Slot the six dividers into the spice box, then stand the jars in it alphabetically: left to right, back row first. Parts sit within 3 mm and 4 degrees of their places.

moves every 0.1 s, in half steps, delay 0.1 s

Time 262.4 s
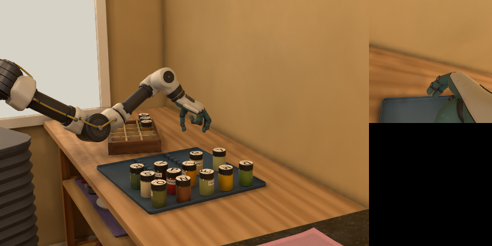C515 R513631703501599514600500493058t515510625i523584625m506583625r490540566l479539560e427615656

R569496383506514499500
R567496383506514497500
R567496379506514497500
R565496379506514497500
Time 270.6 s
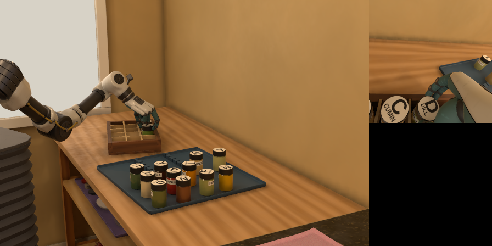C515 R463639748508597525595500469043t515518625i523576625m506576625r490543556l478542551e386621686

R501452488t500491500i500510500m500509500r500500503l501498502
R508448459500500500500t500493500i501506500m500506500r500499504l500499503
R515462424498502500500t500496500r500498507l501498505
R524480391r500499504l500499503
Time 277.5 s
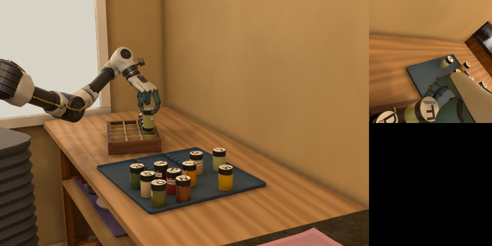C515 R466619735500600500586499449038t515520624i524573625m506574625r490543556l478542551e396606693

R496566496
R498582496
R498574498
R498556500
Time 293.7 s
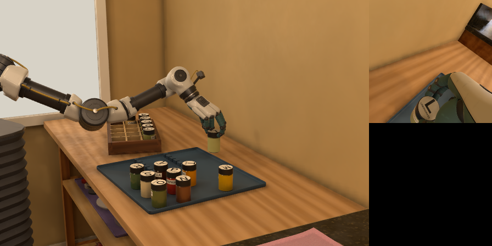C515 R523623685517597520577499436038t515520624i524573625m506574625r490540559l479540553e423607669

R428470611t501514497i498493499m500492498l500501499
R424480612m500493498r500501499l500501499
R422486610i499493499
R418490608500502502500t502517497i499491499m500491498r499501499
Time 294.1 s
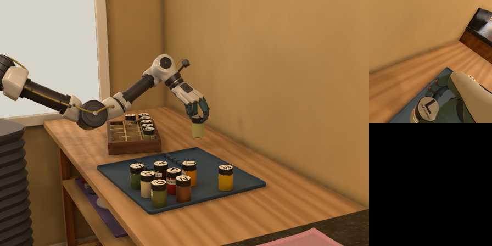C515 R509618708517597519576499435039t515519624i523573625m506574625r490542557l478542551e417611684

R416494608t502519496i499491498r499501499
R414496605
R411496603t502518496
R409496599502502500500t502517496r500501500
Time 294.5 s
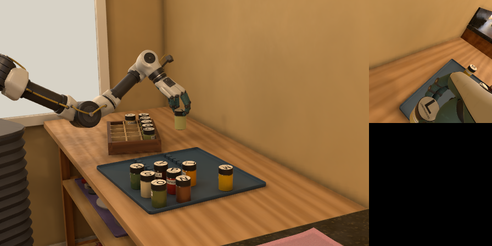C515 R492618730517597519576500435039t515520624i524573625m506574625r490542556l478542551e406614700

R407496597
R403496596
R400496594t501518496
R400496590500502500500t501519496m500491497
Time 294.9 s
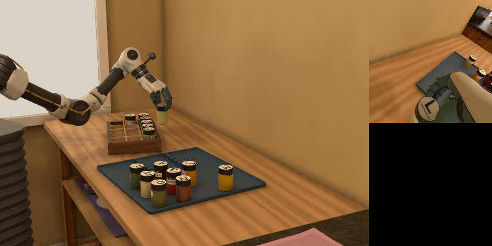C515 R473618749517597520575500434039t516519624i524573625m506574625r490543556l478542551e392614714

R398496588i499491498
R396496586
R401498582
R418502566
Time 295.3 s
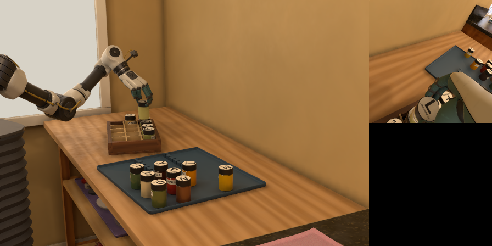C515 R453618767518597519574500433038t515519624i524573625m506574625r490543556l478542551e377611725

R440504548
R466504525
hold
R498496498500502500500
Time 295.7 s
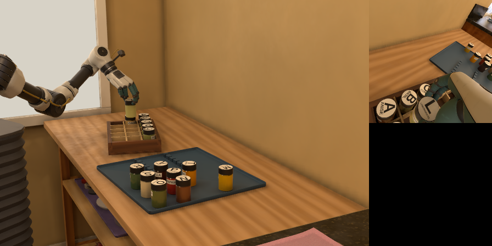C515 R443619776518597519574500433038t515519624i524573625m506574625r490543556l478542551e371610728

hold
R498494498500500500500
hold
R498500498
R498526496
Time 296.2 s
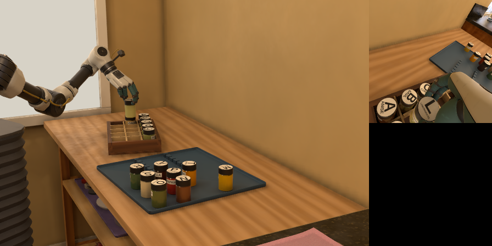C515 R443619776517597519574500433038t515519624i524573625m506574625r490543556l478542551e371610728

R498556496
R498578496
R498580498
R498562498
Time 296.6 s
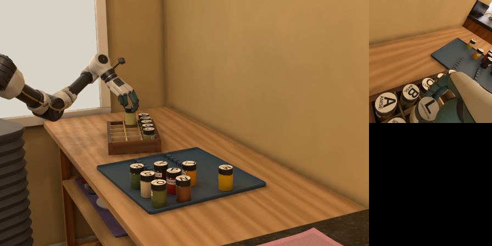C515 R443631775517597519574500433038t515519624i524573625m506574625r490543556l478542551e369616724

R498540498
R498518500
hold
hold
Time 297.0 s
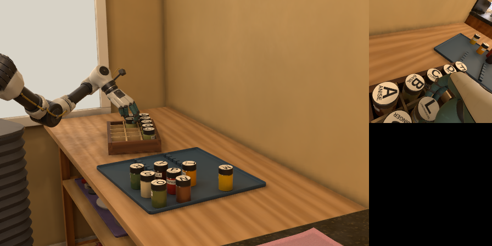C515 R443639775518597519574500433038t516519624i524573625m506574625r490543556l478542551e369618723

R496498498t502520495i498490498
hold
hold
Rt500511498i500495499m500495498
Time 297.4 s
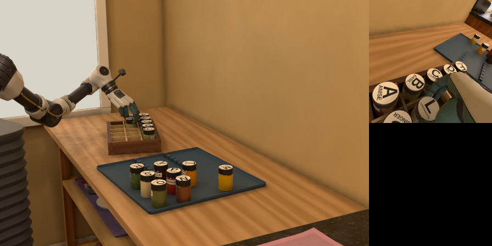C515 R443639775518597519574500433038t516520624i523573625m506574625r490543556l478542551e369618723

R498498500500498500500t499500500i501500500m500499500
Rt500498500i500502500m500502500
R498492498t500496500i500504500m500504500
R498470498t500492500i499510500m500509500r500499502l500499501
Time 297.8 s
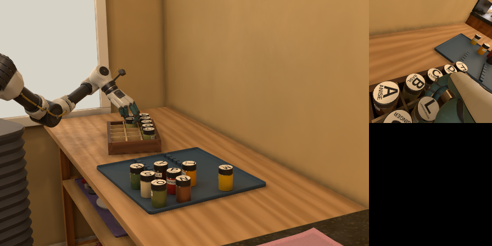C515 R443639775517597519575500434044t516517624i524575625m506576625r490543556l478542551e369618723

R504448496t499492500r500500504l501497503
R524446482t499495500i500505500r500499504l500499504
R553464463t500499500i500501500l500499503
R583484442r500497504l500501504
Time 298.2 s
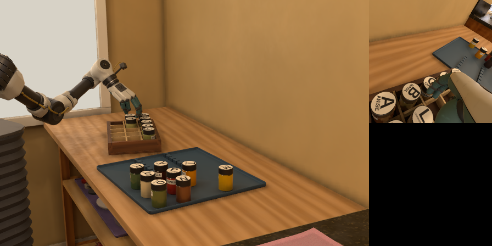C515 R448631772517597519575500434058t515510624i524583625m506583625r490542560l478540555e373616723

R602490428500498500500r500498504
R609494419r500499505
R607494418r500500502l501500501
R604496416r500500502
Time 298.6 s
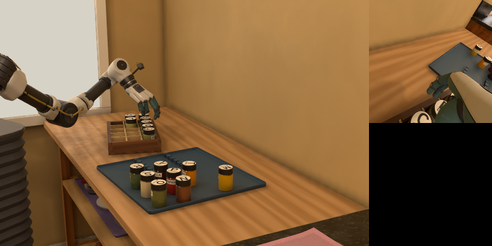C515 R473631754517597520575500434058t515510624i524583625m506583625r490540565l478540558e389617714

R602496414l500499501
R600494408
R596494407500498498500l500499501
R591496401
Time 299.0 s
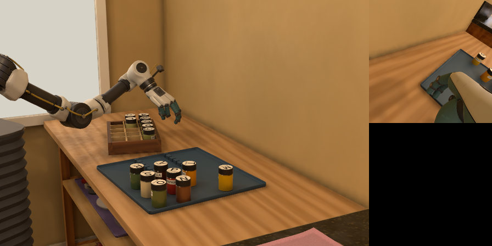C515 R491631738517597520576500435058t515510624i524583625m506583625r490540566l478539559e403616702

R586496395
R580496390500500500500
R576494386
R567496383
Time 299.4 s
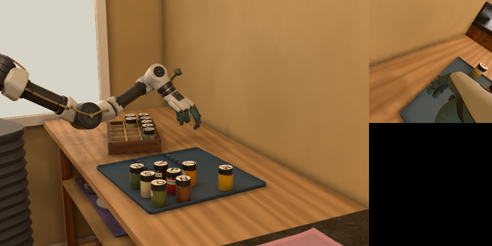C515 R510631714516597520576500435058t515510624i524583625m506583625r490540566l478539559e414613687

R561494380
R554496374
R548494371500498498500
R540494370
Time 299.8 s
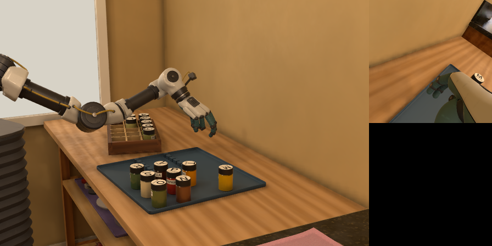C515 R520631692516597520577500436058t515510624i524583625m506583625r490540566l478539559e421610670

R536494368
R529496367
R525496365
R521494363
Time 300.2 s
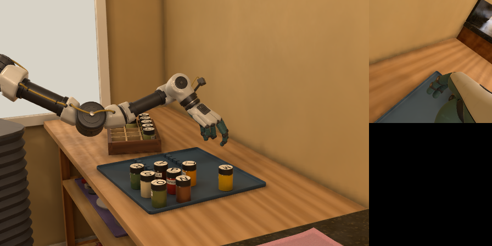C515 R528631661516597520577500436058t515510624i524583625m506583625r490540566l478539559e423606651

R517494364
R515496366500498500500
R512498376
R507508403
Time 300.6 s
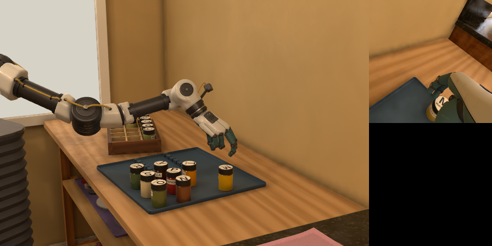C515 R532631638516597520578500437058t515510624i524583625m506583625r490540566l478539559e424598636

R502518436
R497514468
hold
hold
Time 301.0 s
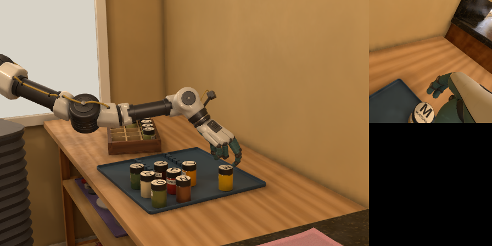C515 R533634629516597520578500437058t515510624i524583625m506583625r490540566l478539559e423596634

hold
hold
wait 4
R492520501t500512500i500489500m500488500
R490540503t500509500i500496500m500496500r500501499
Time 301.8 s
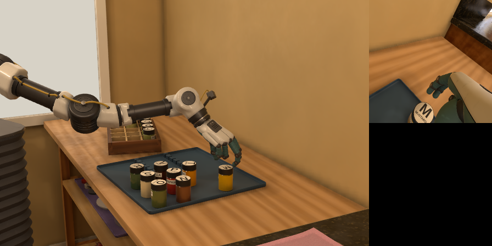C515 R533634629516597520578500437057t515511624i524583625m506583625r490540566l478539559e423597634

R492542503t500503500i500497500m500497500
R494520501t500503500i500495500m500496500
R494504501i500495500m500495500
Ri500495500m500495500r500500501
